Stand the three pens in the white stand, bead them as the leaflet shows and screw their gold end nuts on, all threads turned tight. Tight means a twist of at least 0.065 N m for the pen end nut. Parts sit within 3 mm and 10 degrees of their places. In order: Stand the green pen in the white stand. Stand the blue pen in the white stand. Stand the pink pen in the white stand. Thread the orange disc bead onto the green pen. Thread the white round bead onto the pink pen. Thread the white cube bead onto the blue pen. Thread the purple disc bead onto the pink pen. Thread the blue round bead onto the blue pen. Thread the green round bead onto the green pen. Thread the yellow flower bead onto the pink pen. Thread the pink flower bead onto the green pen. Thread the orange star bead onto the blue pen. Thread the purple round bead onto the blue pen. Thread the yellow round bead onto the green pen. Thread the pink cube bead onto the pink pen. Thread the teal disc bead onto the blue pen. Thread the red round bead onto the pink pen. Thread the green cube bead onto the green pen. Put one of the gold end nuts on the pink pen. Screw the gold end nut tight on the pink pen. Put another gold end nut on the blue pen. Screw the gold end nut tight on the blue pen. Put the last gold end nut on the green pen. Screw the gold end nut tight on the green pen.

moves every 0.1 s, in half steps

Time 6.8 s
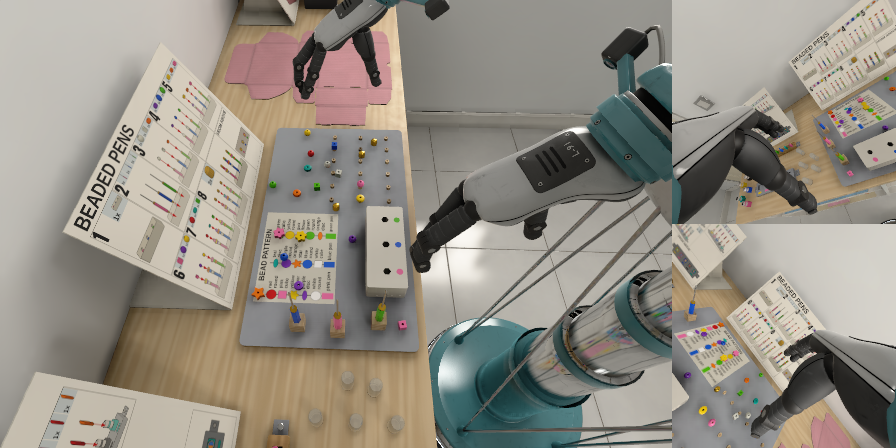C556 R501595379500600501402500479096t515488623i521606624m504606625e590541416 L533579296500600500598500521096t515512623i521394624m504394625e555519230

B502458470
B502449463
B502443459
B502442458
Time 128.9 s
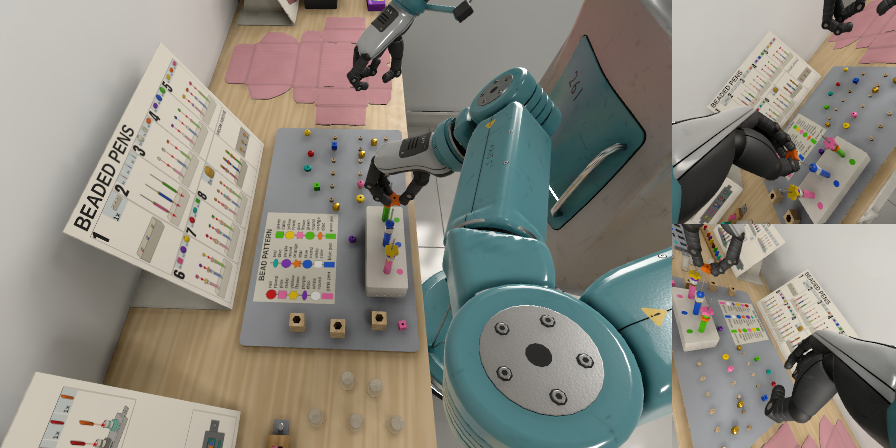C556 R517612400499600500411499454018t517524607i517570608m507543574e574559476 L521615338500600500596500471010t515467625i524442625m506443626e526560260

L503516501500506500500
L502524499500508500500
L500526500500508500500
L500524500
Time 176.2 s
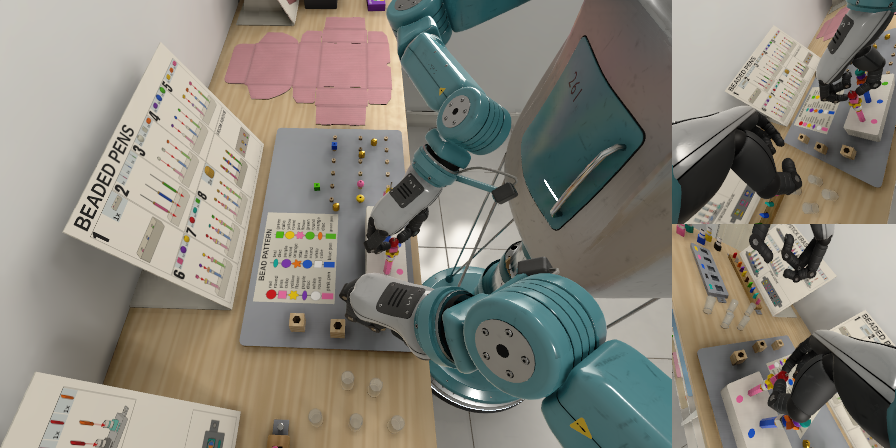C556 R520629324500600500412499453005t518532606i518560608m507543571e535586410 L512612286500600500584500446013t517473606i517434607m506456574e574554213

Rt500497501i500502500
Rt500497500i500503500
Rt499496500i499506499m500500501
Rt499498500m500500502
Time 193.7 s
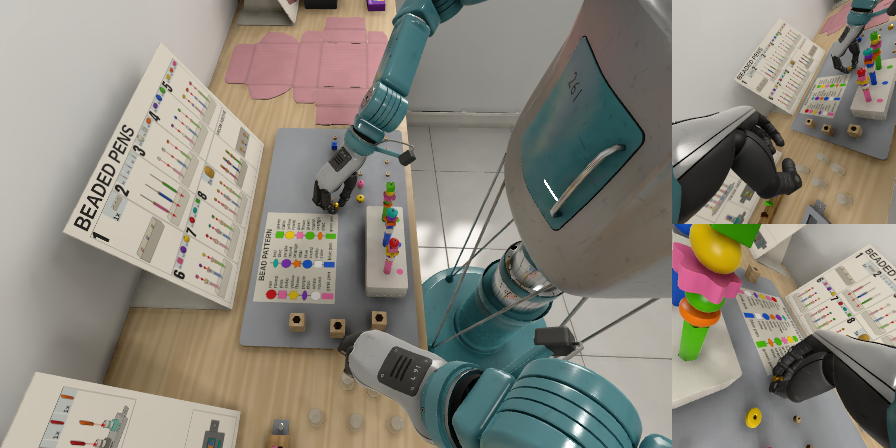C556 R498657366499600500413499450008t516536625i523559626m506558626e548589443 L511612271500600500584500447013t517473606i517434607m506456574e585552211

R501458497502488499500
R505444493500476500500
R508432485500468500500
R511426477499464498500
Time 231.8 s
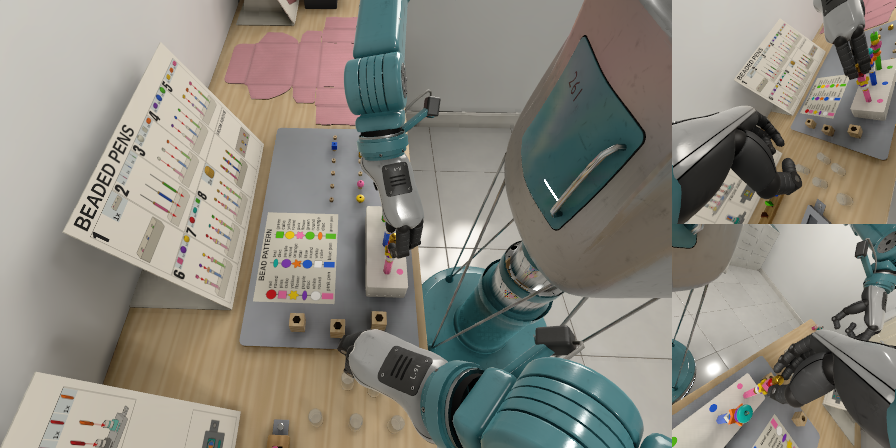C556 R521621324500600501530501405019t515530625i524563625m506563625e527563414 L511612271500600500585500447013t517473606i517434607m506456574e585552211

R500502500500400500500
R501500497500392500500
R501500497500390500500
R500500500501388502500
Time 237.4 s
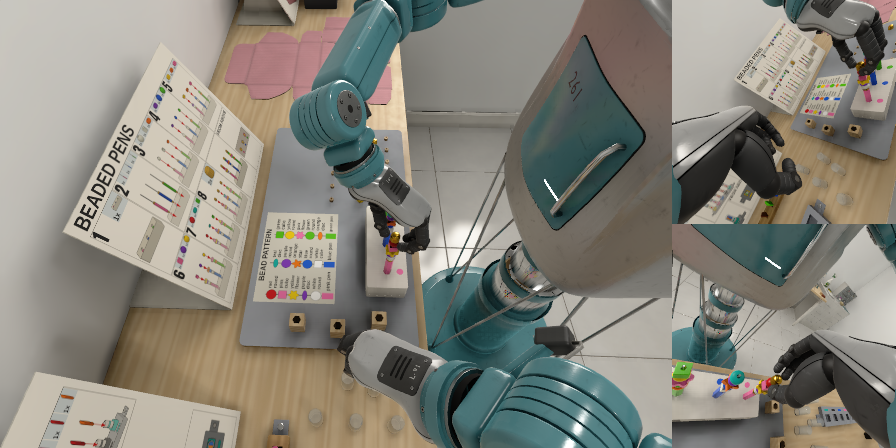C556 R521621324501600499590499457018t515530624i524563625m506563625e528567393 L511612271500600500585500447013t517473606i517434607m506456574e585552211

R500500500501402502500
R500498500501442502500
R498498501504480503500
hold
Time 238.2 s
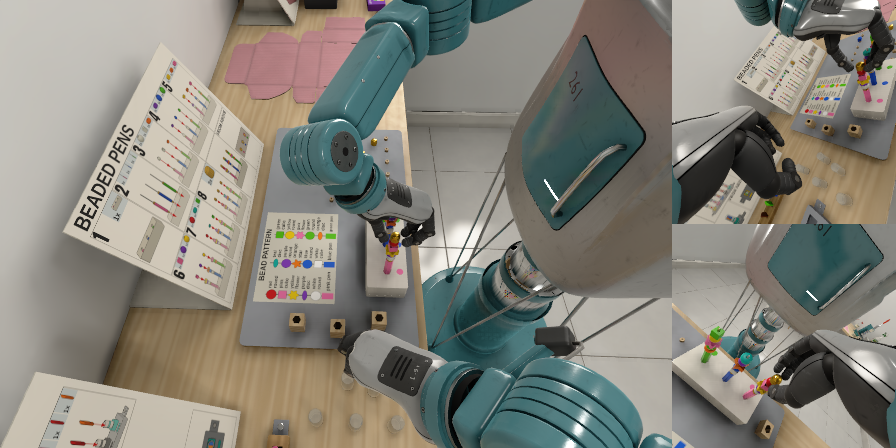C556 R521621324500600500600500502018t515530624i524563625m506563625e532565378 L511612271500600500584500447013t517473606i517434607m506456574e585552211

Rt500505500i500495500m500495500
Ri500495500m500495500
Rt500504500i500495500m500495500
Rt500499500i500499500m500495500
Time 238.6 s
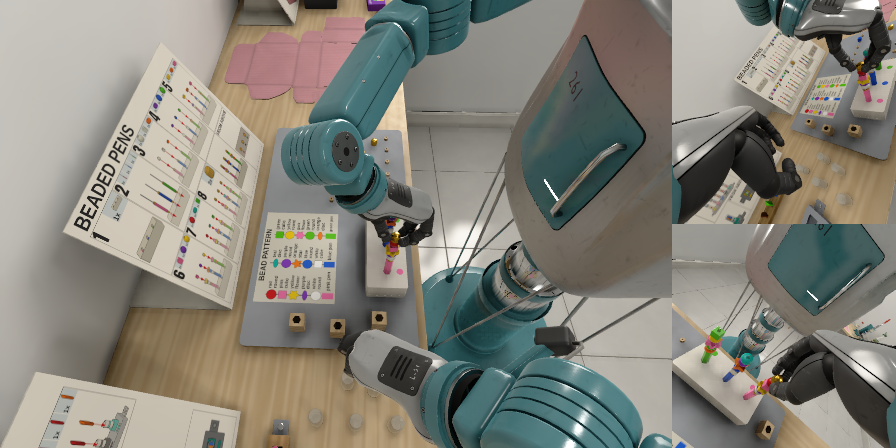C556 R521621324500600500600500502010t515534625i524559626m506558626e532565378 L511612271500600500584500447013t517473606i517434607m506456574e585552211

R502500499500506500500m500495500
R502502499500544500500t500506499i499497499m500499499e483502551
R500502500498586501500t501513496i499494498m500498497
R499500503498608501500t501516495i499492497m500497497
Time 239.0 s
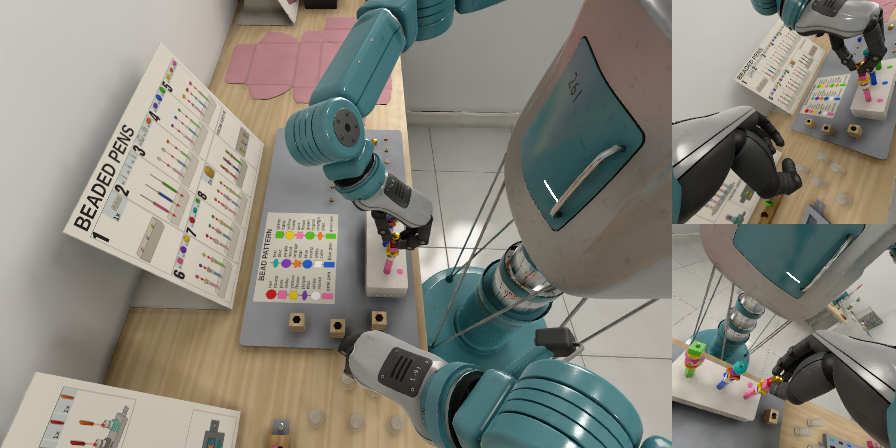C556 R521622324499600501592501462007t514535624i524558626m506556625e529566389 L511612271500600501584500447013t517473606i517434607m506456574e585552211

R501500502499612498500t503515495m500494497e487508621
R500498500499614498500t504515495i498491497
R500498500497612499500t505516495m499493497
R500498500497600499500
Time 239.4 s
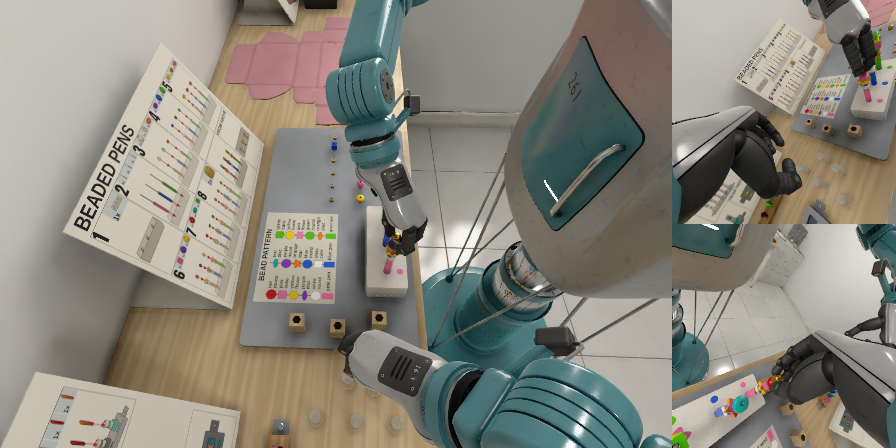C556 R521622324500600501536501407005t513536624i525557625m506555625e527565411 L511612271500600501584500446013t517473606i517434607m506456574e585552211

R502498499497586499500e499458547
R502500499497580499500e501472529
R502500499499580498500t506515495i497490496m500495498
R504500500499580498500
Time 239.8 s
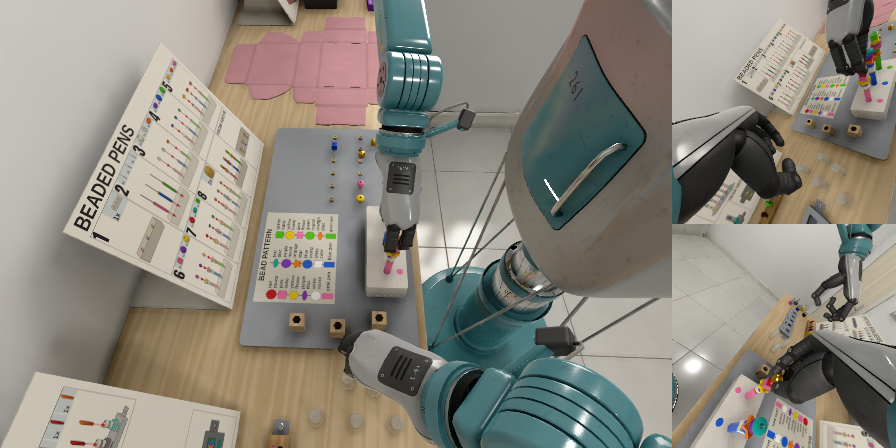C556 R521622324501600501478501402004t513537624i524558626m505554624e527560418 L511612271500600500584500447013t517473606i517434607m506456574e585552211

R502500499500586500500
R499500498501598502500
R499498498499608503500
R499498498498614501500
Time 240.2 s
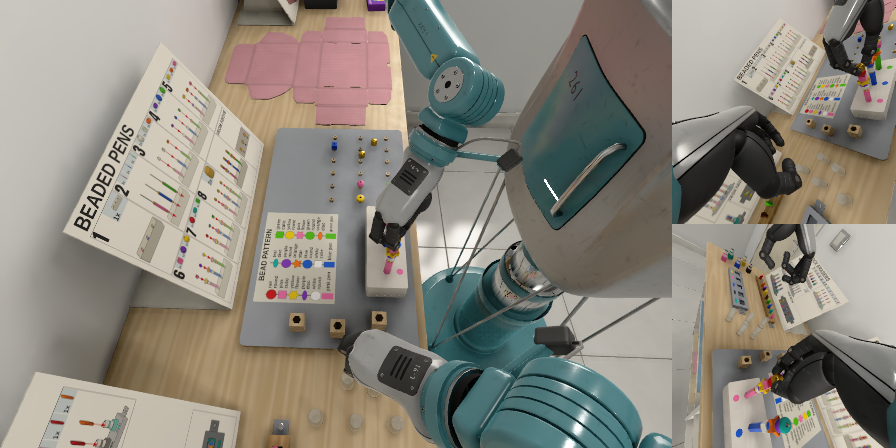C556 R521622324501600500419500441004t514537624i524558626m505553624e528567413 L511612271500600500584500447013t517473606i517434607m506456574e585552211

R499500498500614500500
R500500500503614501500t506515494i497488495m500497498e513534397
R502498499503592501500
R502498499503550501500
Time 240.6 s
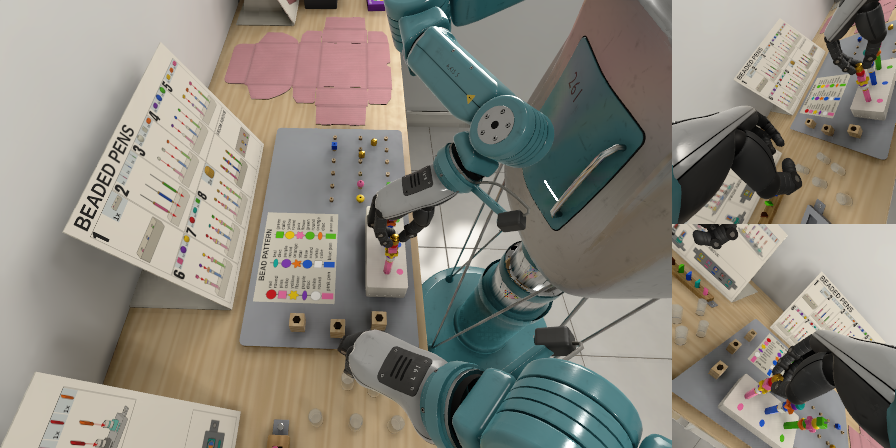C556 R521622324500600499400500508004t514537624i524558625m505554624e530575395 L511612270500600500584500447013t517473606i517434607m506456574e585552211

hold
hold
hold
hold
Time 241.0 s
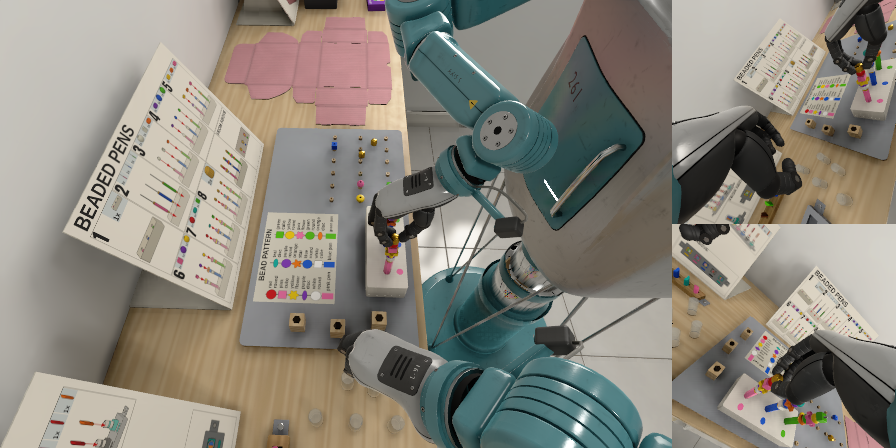C556 R521622324500600500401500511004t514537624i524558625m505554624e531576393 L511612271500600500584500446013t517473606i517434607m506456574e585552211

hold
hold
hold
R500496500t507515495
hold
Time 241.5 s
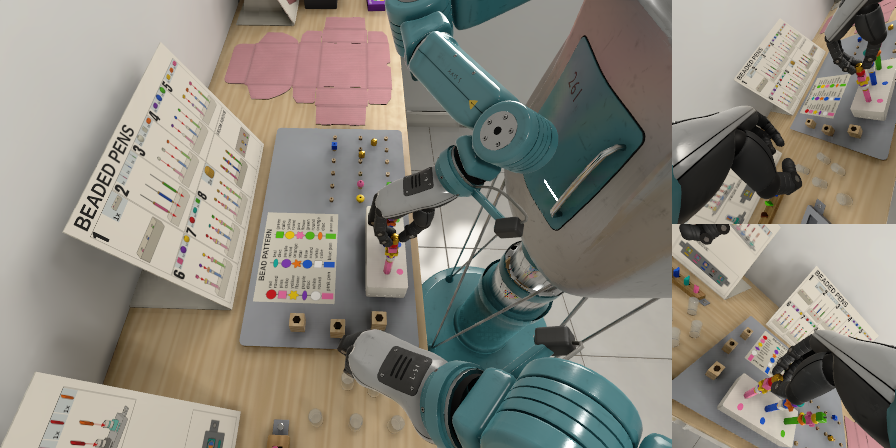C556 R521622324500600500401500511004t514537624i524558625m505554624e531576393 L511612271500600500584500447013t517473606i517434607m506456574e585552211

R500498500
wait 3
Rt506513496i498490497m500498500
Rt502505499i499496499m500499500
R500498500t500499500i500501500m500501500
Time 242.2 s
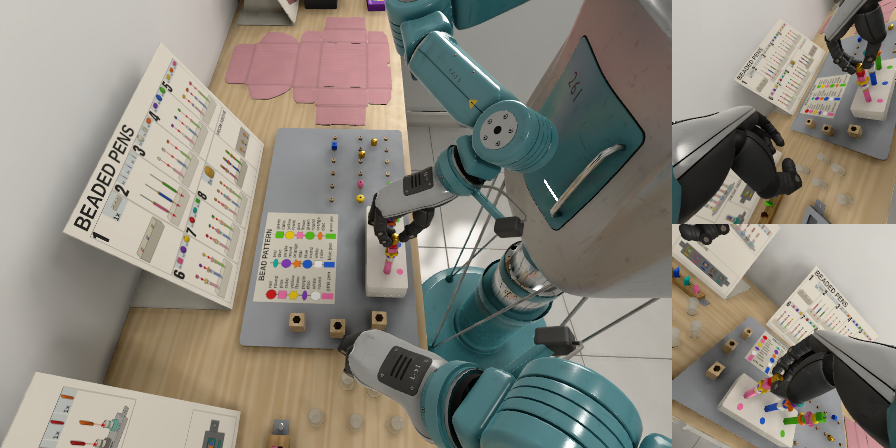C556 R521621324500600500401500511006t514536624i524559626m505554625e531576393 L511612271500600500584500447013t517473606i517434607m506456574e585552211

Rt500499500
Rt500498499i500502499m500502499
Rt501498500i500502500m500502500
Rt501496500i500504500m500504500
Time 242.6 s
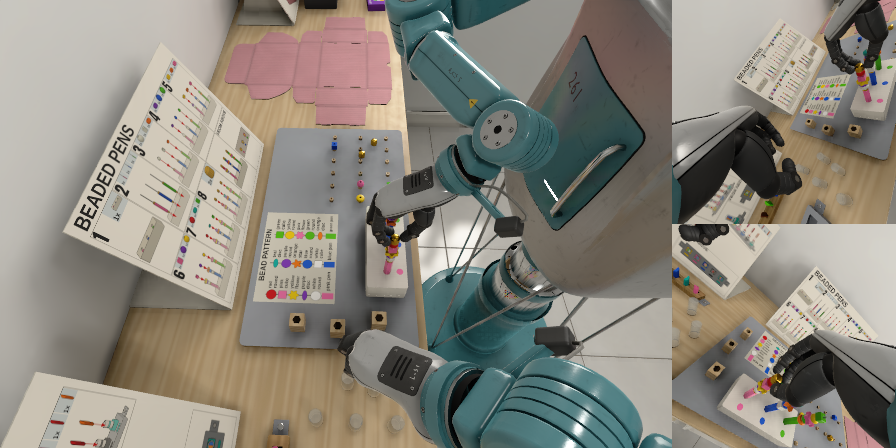C556 R521621324500600500401500511011t514533624i524561625m505557624e531576393 L511612271500600500584500447013t517473606i517434607m506456574e585552211

hold
Rt500498500i500501500m500504500
Rt500499500m501504501
hold
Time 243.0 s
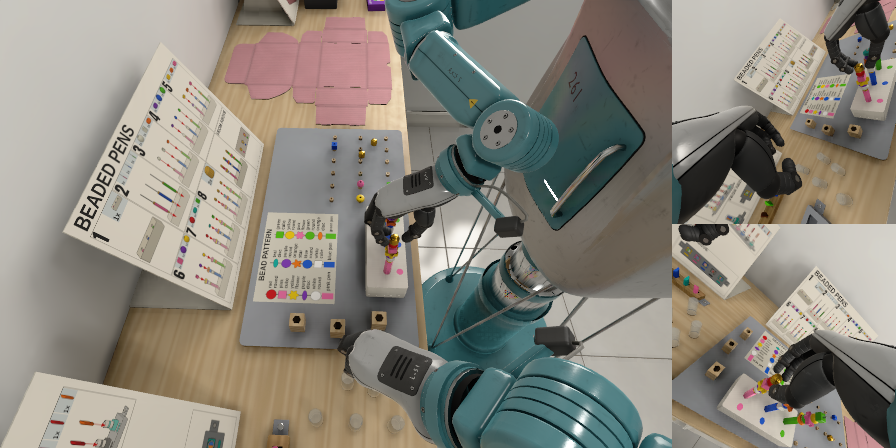C556 R521621324500600500401500511016t514531624i524563626m506561624e531575393 L511612271500600500584500447013t517473606i517434607m506456574e585552211

Rm501502501
R501502502t501500500
Rm500501500
hold
hold
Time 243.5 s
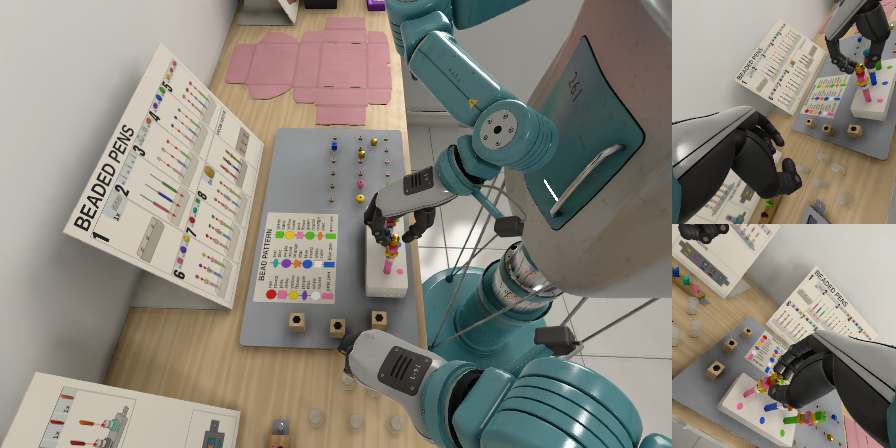C556 R521622324500600500401500511018t515531624i524563626m506563625e531576393 L511612271500600500584500447013t517473606i517434607m506456574e585552211

R500486500
R499470503t500498500i500502500m500502500
R496456520e484458517
R495450543500498500500e475432539
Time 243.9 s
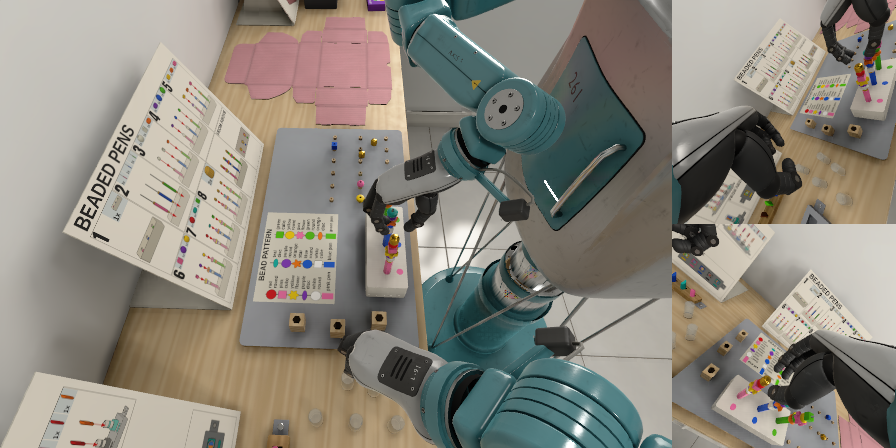C556 R521615327500600500401500510021t515529624i524565626m506565625e529572394 L511612271500600501584500447013t517473606i517434607m506456574e585552211

R491464572e475422571
R488488596e486438597
R487512607500498500500e500472612
R488530609e513498614
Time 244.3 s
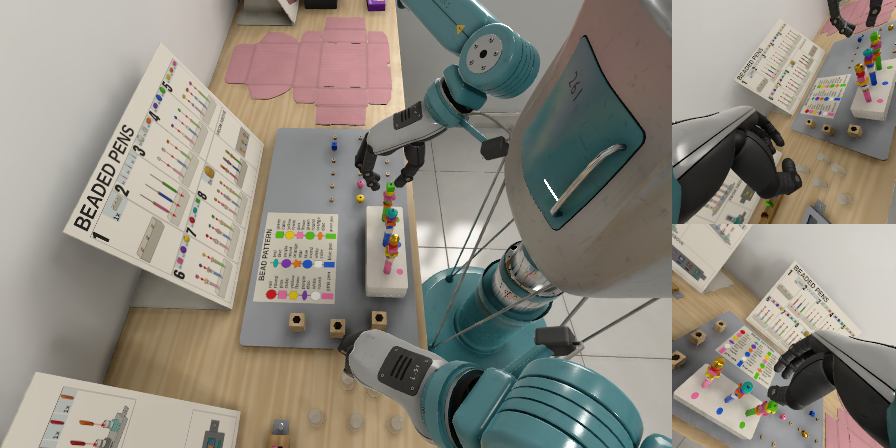C556 R518613347499600499400500509021t515529624i524565626m506565625e526560413 L511612271500600501584500446013t517473606i517434607m506456574e585552211

R487542607502498499500
R487548603
R488554600502498499500
R489558598
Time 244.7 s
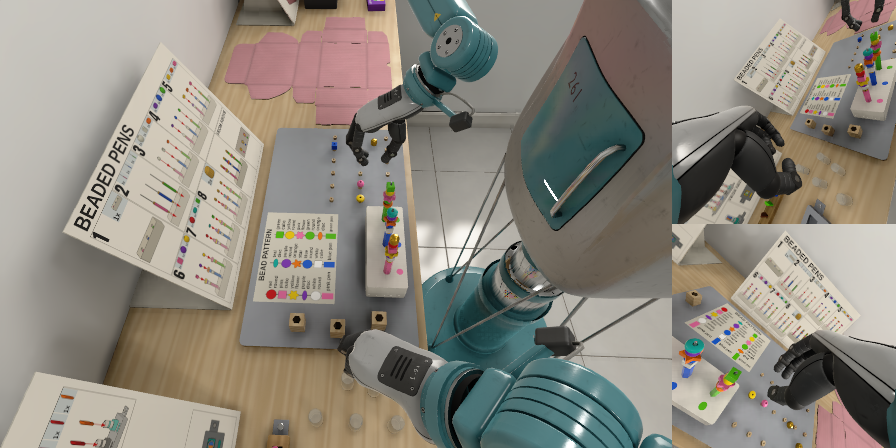C556 R516624369500600500400500507021t515529624i524565626m506565625e533563436 L511612271500600501584500446013t517473606i517434607m506456574e585552211

R490562597500498500500
R491564594
R493566593500498500500
R495568592500498500500
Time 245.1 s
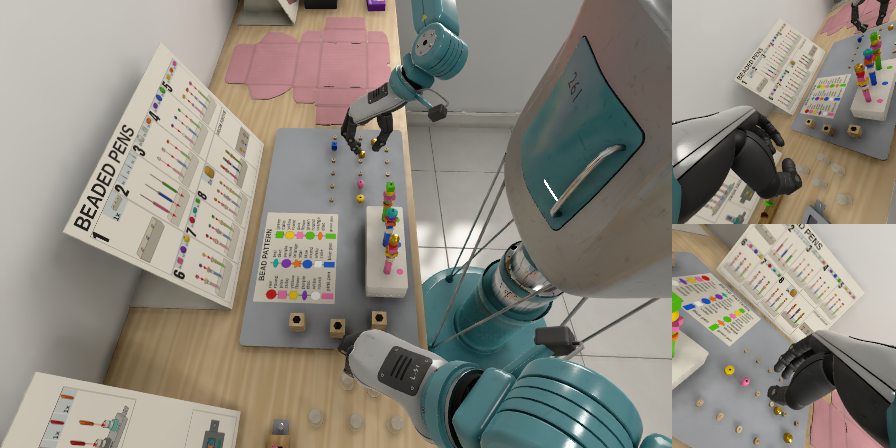C556 R514638389500600500400500506022t515529624i524565626m506565625e546567455 L511612271500600501584500446013t517473606i517434607m506456574e585552211

R496566585500498500500e559506555
R497560575e550504542
R498544555e536504527
R502528535e522502516
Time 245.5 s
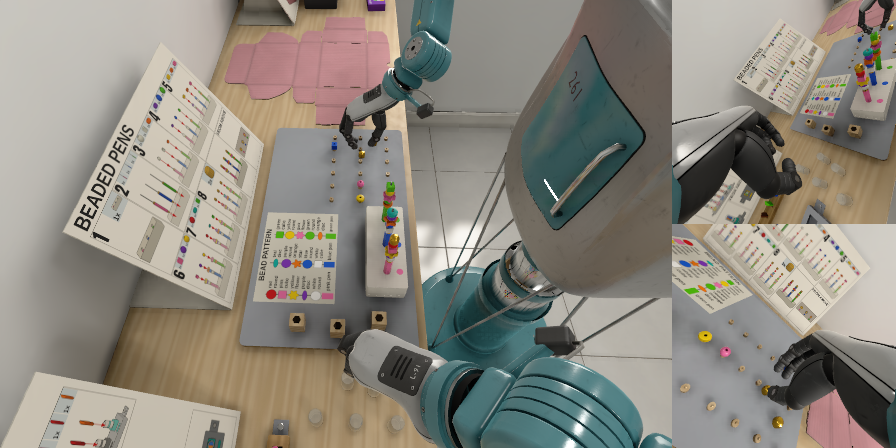C556 R514649403500600500400500505022t515529624i524565626m506565625e557568464 L511612271500600500584500447013t517473606i517434607m506456574e585552211

R501514515
hold
hold
hold
R502508499
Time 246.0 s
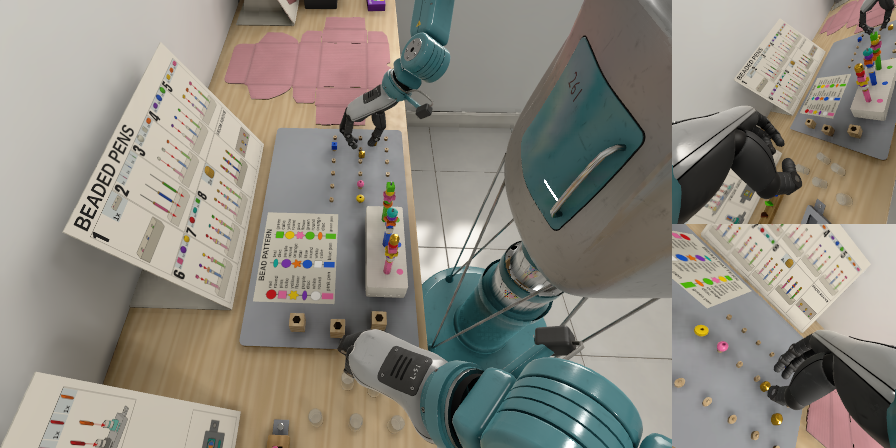C556 R514650404500600500400500505022t515529624i524565626m506565625e558568465 L511612271500600500584500446013t517473606i517434607m506456574e585552211

R502518499
R501528497
R499534498
R500530500
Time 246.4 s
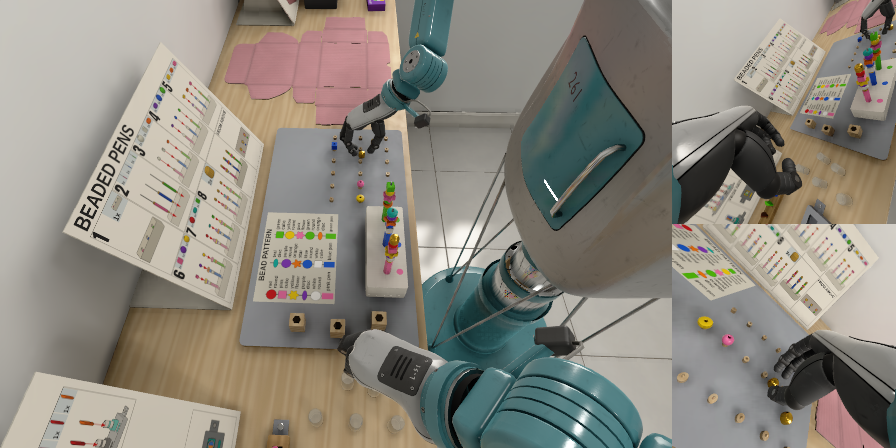C556 R514656404500600500400500505022t515529624i524565626m506565625e558571464 L511612271500600500584500447013t517473606i517434607m506456574e585552211

R500522500
R500512500
R500504500
hold
Rt500502500i500496500m500497500
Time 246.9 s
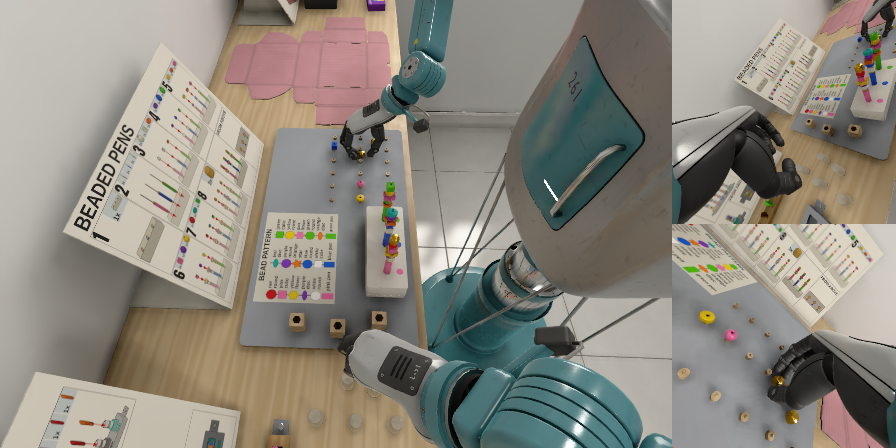C556 R514659404500600500400500505022t515529624i524565626m506565625e557573463 L511612271500600500584500447013t517473606i517434607m506456574e585552211

Rt500504500i500494500m500495500
Rt500504500i500494500m500495500
Rt500504500i500494500m500495500
Rt500503500i500494500m500495500
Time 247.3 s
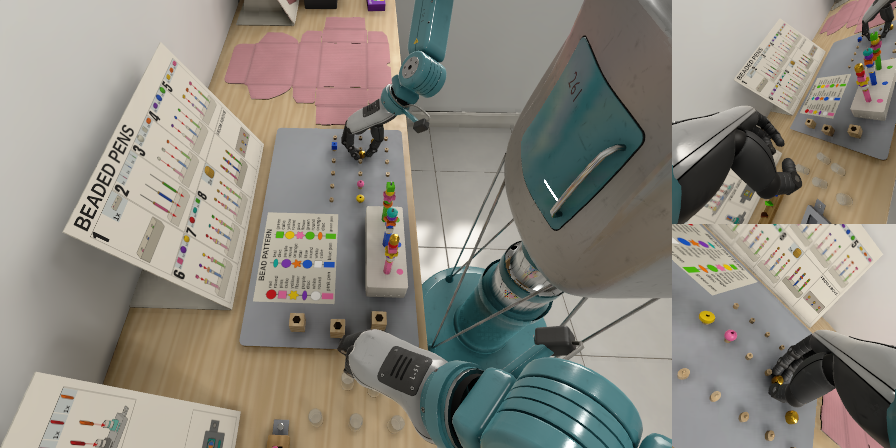C556 R514659404500600500400500505013t515532624i524559626m506560625e557573463 L511612271500600500584500447013t517473606i517434607m506456574e585552211

Rt500503501i500494500m500495500
Rt500501500i499498499m500499499
Rt500505498i499497498m500498498
Rt500506497
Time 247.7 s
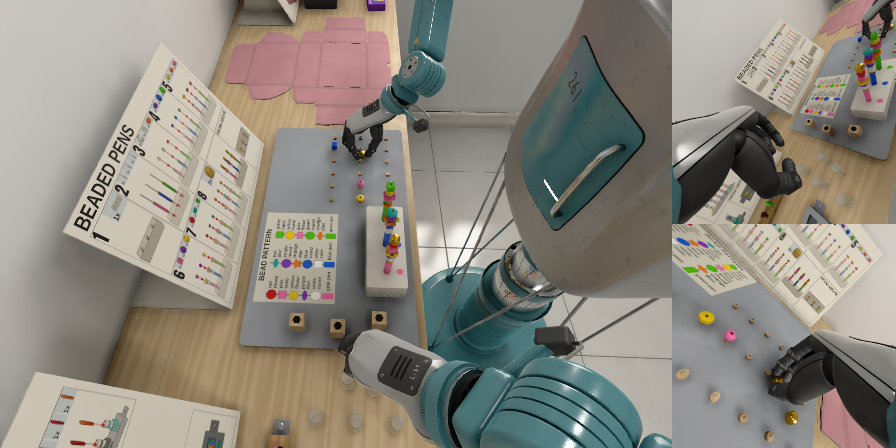C556 R514658404500600500400500505009t515533625i524556626m506558625e557573463 L511612271500600500584500447013t517473606i517434607m506456574e585552211

Rt500507498i499496499m500497499
Rt500505499
hold
Rt501505499
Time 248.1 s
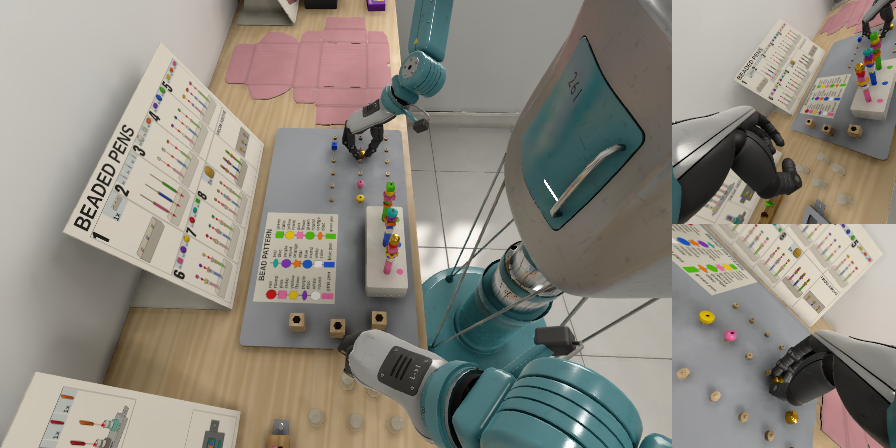C556 R514659404500600500400500505008t515534624i524556626m507558625e557573463 L511612271500600500584500447013t517473606i517434607m506456574e585552211

hold
R500494500
R500484500
R501464497501494502500
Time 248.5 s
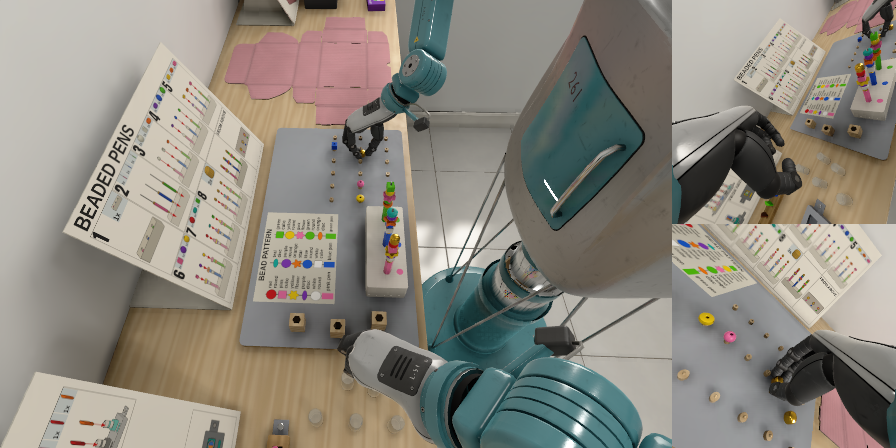C556 R514658404500600500400500505008t515534624i524555626m507558625e558572463 L511612271500600500584500447013t517473606i517434607m506456574e585552211

R501442493501482502500e506460517
R500422482500472500500e505448520
R502410468499466498500e505446518
R503408453499462498500e495448507
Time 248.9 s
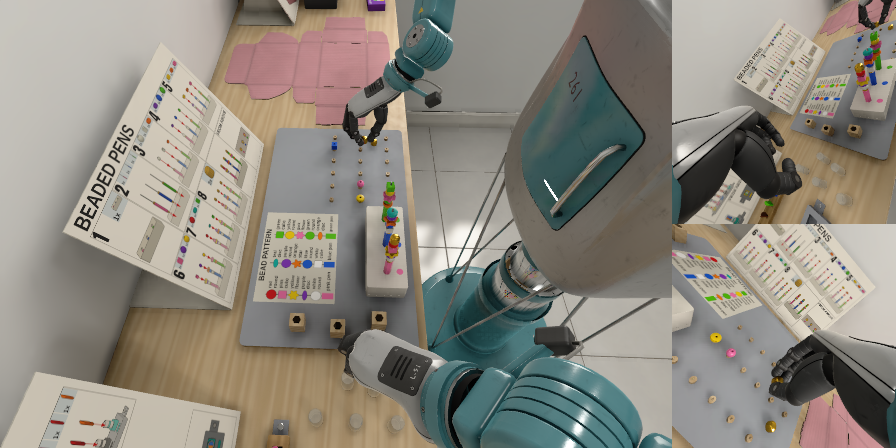C556 R514642400500600500401500487008t515534624i524555626m507558625e559563467 L511612271500600500584500447013t517473606i517434607m506456574e585552211

R504412442500460500500t501507498m500497499e481448494
R508422431500460500500i500496499m500496499
R508428422500462500500t501506499i500497499m500497499
R509436415500462500500
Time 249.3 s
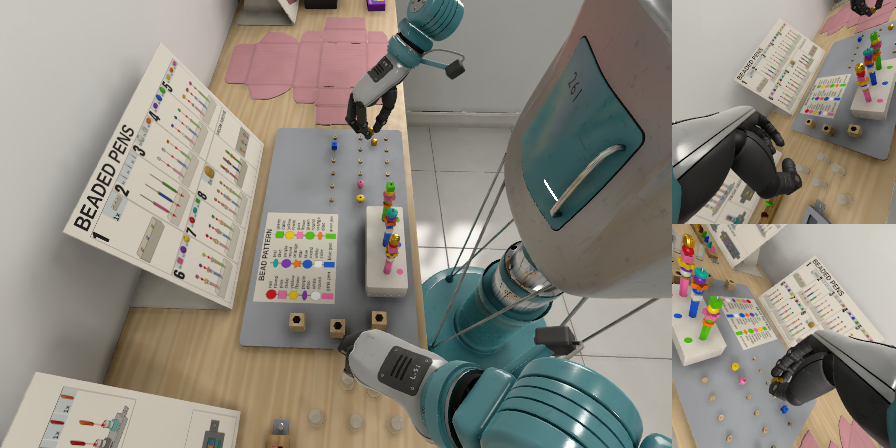C556 R515625386499600500409500459008t515534624i525555626m507557626e553553464 L511612271500600500584500447013t517473606i517434607m506456574e585552211

R511444410500460500500
R511452407499460498500e446460442
R511460402499462498500e444464434
R512472400500462500500e445472427
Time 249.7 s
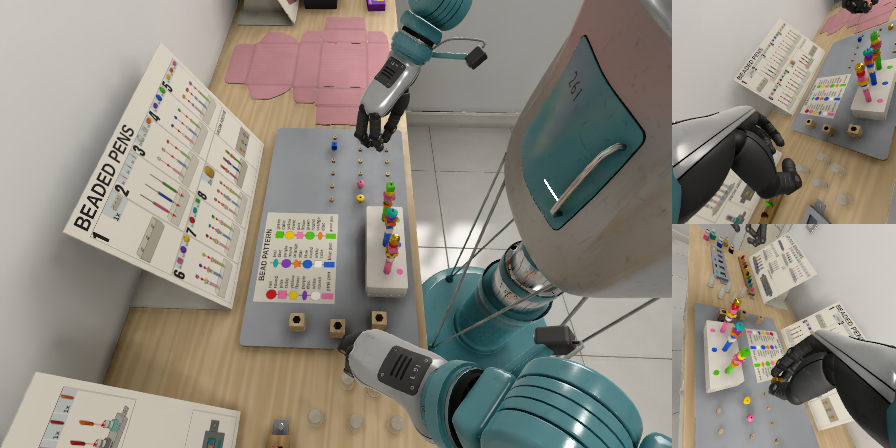C556 R518614366500600500424500435008t515534625i525555626m507557626e542546453 L511612271500600500584500447013t517473606i517434607m506456574e585552211

R513482397500462500500e448480419
R512492400498462501500e455488420
R511506407498464501500e461498423
R510512426497472499500
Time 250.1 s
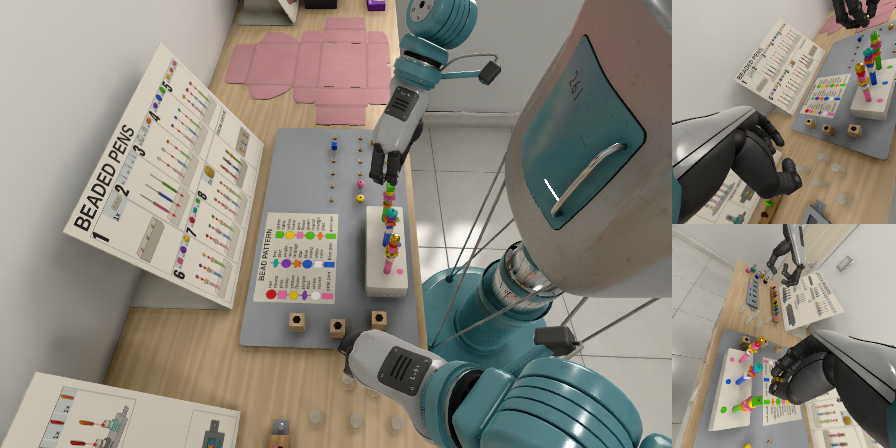C556 R521612345500600500445500417008t515534625i525555626m507557626e532543435 L511612271500600500585500447013t517473606i517434607m506456574e585552211

R506512450499482498500t501507498i499496499m499496499
R503508474500478500500m499497499
R503506492500460500500t501506498i499497499e499472485
R502502499500448500500
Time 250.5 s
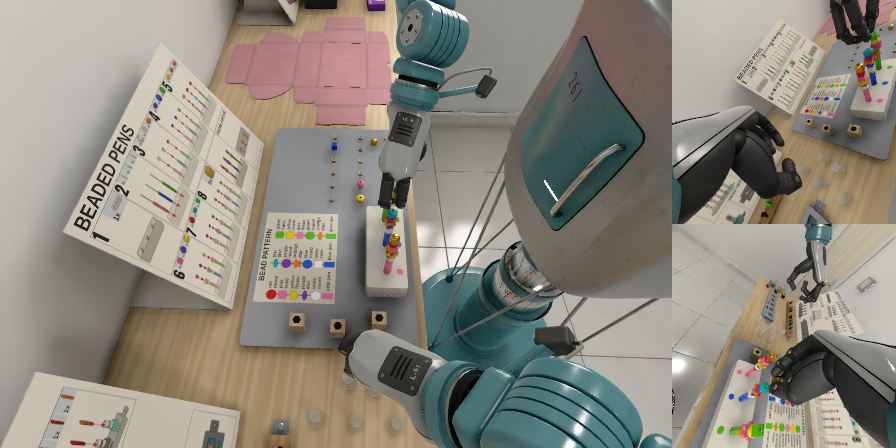C556 R522614338500600501464501407007t516534624i525555626m506557626e530541428 L511612271500600500584500447013t517473606i517434607m506456574e585552211

R498498501498446501500
R497498499498446501500
R498500501500442500500t500507498i499496498m500496498e496554509
R500500500500438500500e494590510
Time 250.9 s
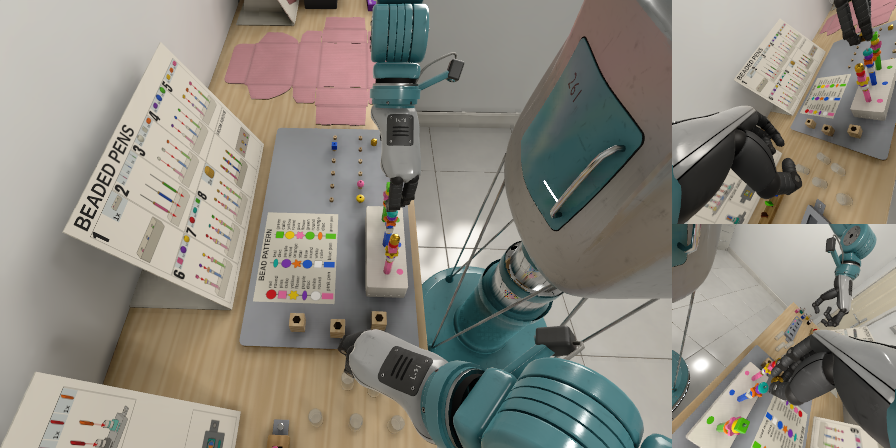C556 R521614338499600500497500400007t516534624i524555626m506557626e529541428 L511612271500600500584500446013t517473606i517434607m506456574e585552211

R501502502500436500500i499496499e496594496
R500502500500422500500e494582470
R500500500500404500500t501507498
R500500500500390500500
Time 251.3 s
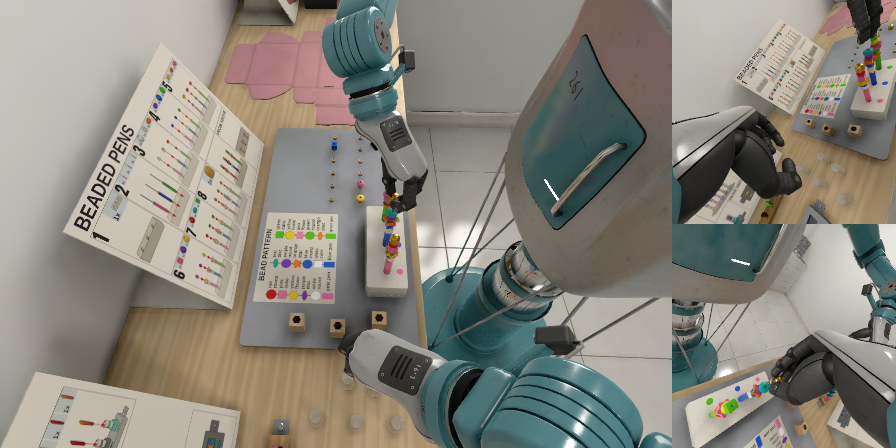C556 R522614338500600500548500412007t515534624i524555626m506557625e528558422 L511612271500600500585500447013t517473606i517434607m506456574e585552211

R500500500500386500500
R502500499500388500500e491498388
R501500497501388502500
R499500498502388504500
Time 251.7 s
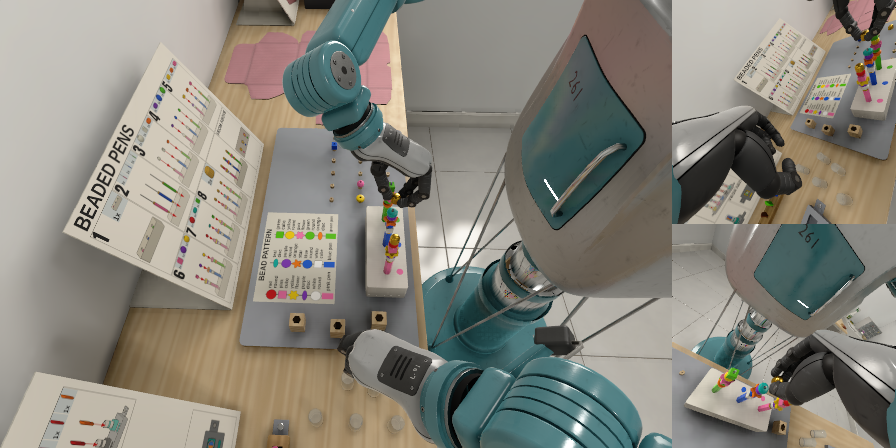C556 R522614338501600499599498485007t515534624i524555626m506557625e526560401 L511612271500600500585500447013t517473606i517434607m506456574e585552211

R498500501502390504500e511482405
R498500501504424503500
R498500501504468503500
Rt500506499m500497499
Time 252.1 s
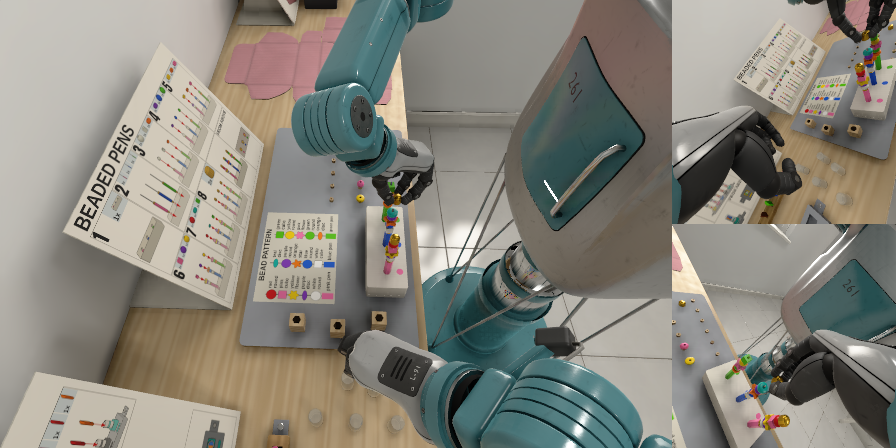C556 R522614338502600500593499538007t515534624i524555626m506557625e528558387 L511612270500600500584500447013t517473606i517434607m506456574e585552211

Rt500505499m500498499
Ri499497499
R499504498501500502500
R498516501t501506498
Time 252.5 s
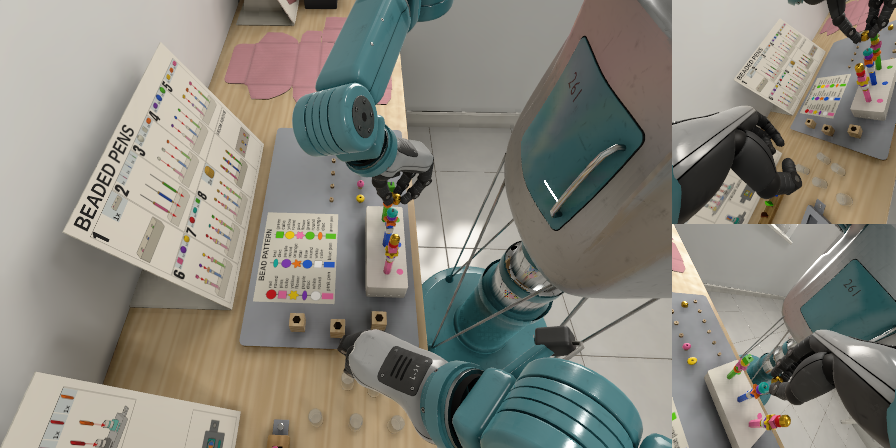C556 R522614338501600500592499539008t515534625i524555626m506557626e528558387 L511612271500600500584500447013t517473606i517434607m506456574e585552211

R498524501499500503500
R500526500
R500522500501498502500
R500518500
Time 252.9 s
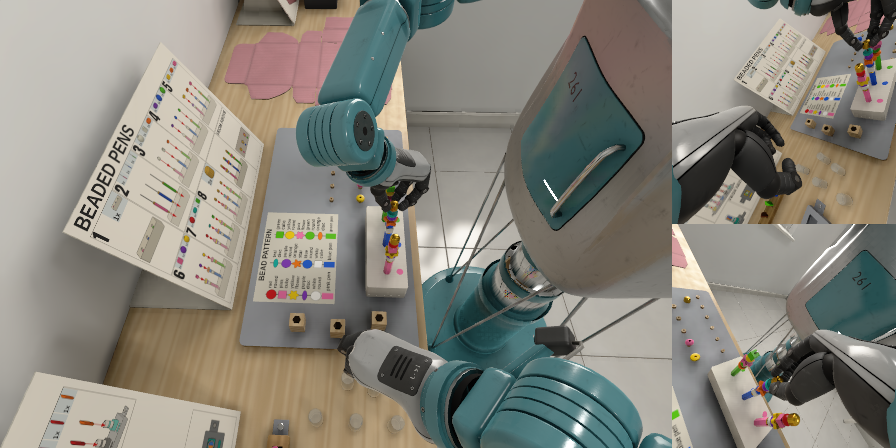C556 R521619338499600500592501539007t515534624i524555626m506557626e529560387 L511612271500600500584500447013t517473606i517434607m506456574e585552211

R500510500
hold
R500502500
hold
hold
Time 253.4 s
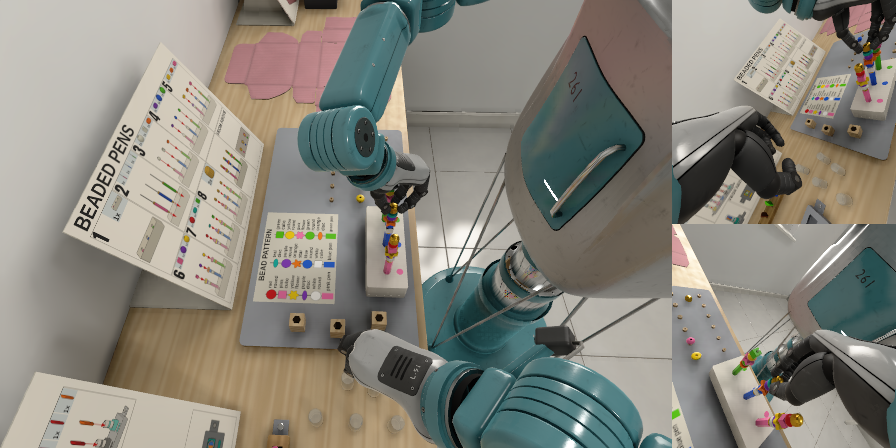C556 R522621338499600500592501539007t515534624i524555626m506557625e529561387 L511612271500600500584500447013t517473606i517434607m506456574e585552211

R498502501500546500500m500497499e494502532
R498502501498592501500t501510497i499495498m500496498
R499502503498610501500t501511497i498494498m500495498
R499502503500612500500t501512497e494510604
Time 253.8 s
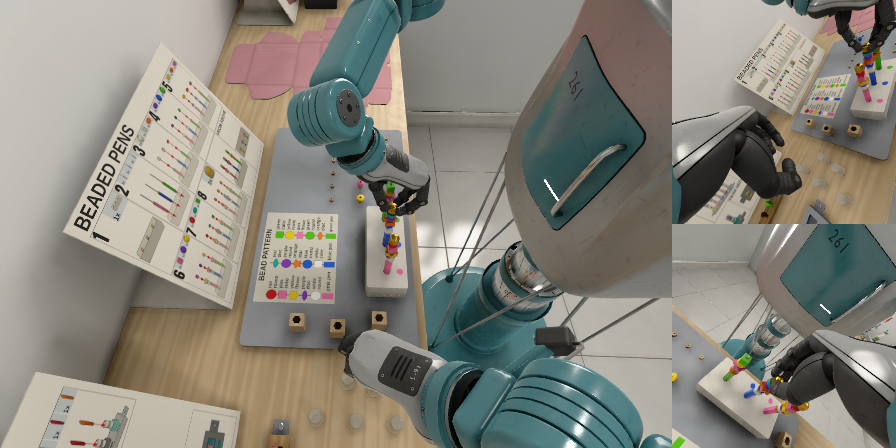C556 R521621338498600501599502489007t515534624i524554626m506557625e527563399 L511612271500600500584500446013t517473606i517434607m506456574e585552211

R500500500499612498500
R500502500499612498500t502511497e507498608
R498502501497612499500
R498502501497610499500
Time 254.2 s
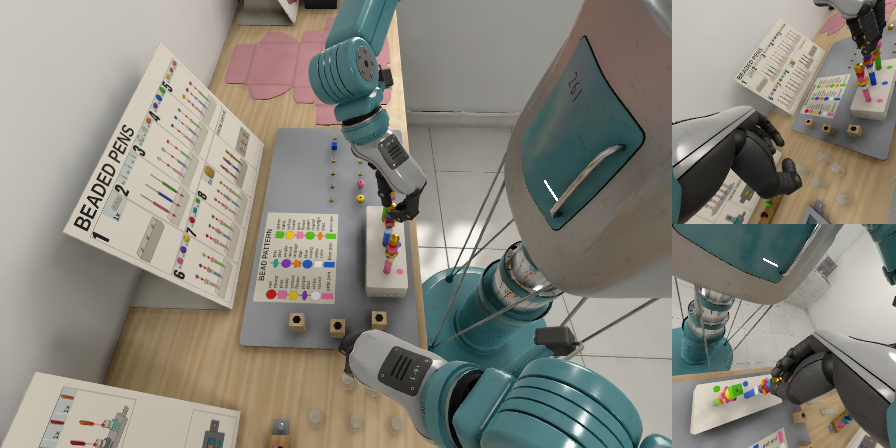C556 R521621338499600502560502420007t515535624i524555626m506557625e528562420 L511612271500600501584500446013t517473606i517434607m506456574e585552211

R501502502497598499500e513466565
R501502502500586500500
R501502502500578500500e507472528
R501502502497574499500
